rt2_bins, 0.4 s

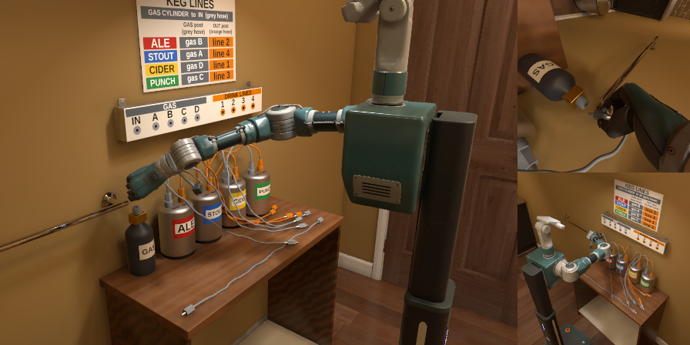R 740 129 266, 83 -29 -48, 15 94 -31, 3, tips 11 35 123, 16 61 125, 6 45 62, -10 43 56, -22 42 51. Base. Camera -152 961 727, 46 -83 -32, -87 -49 1

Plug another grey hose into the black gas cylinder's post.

0 127 127 127 157 125 128 255 129 128 127 128 128 128 128 128 128 128 128 128 128 128 128 128 128 128
